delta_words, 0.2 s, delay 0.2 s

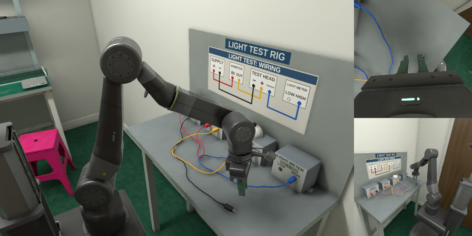R 189 595 582, 13 99 -5, -41 0 -91, 24. Base. Camera 1537, -2 49 87, 100 4 0

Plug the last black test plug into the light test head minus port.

R left 41 down 20 near 13 cw 15 B500500500
